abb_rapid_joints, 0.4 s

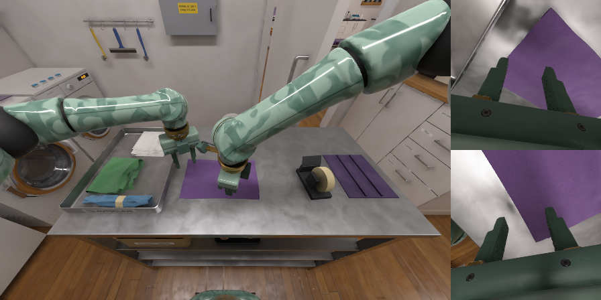R joints 129 5 -126 112 117 -61 37, 415 -19 82, 15 -1 -99, 96 -25 15, 50. L joints 100 31 -98 94 125 -101 -61, 504 138 77, -5 -1 -100, 44 -90 -2, 46. Torso joints 300. Base. Head 0 45. Camera 163 0 478, 71 0 -71, 0 -100 0
T_ROB_R: MoveAbsJ [129.0,5.2,-126.4,112.3,116.6,-60.6,37.1], vmax, fine, tool0;
T_ROB_R: g_MoveTo 49.9;
T_ROB_L: MoveAbsJ [100.1,31.3,-97.9,93.7,124.9,-100.8,-61.0], vmax, fine, tool0;
T_ROB_L: g_MoveTo 46.1;
Set_torso [300.1];
Set_base [0.0,0.0,0.0];
Set_head [0.0,45.0];

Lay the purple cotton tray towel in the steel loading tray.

T_ROB_R: MoveAbsJ [133.2,-6.3,-130.6,105.6,122.4,-53.6,77.7], vmax, fine, tool0;
T_ROB_L: MoveAbsJ [96.3,28.3,-93.6,83.9,124.2,-103.3,-81.0], vmax, fine, tool0;
T_ROB_L: g_MoveTo 49.1;
Set_head [-0.1,45.0];
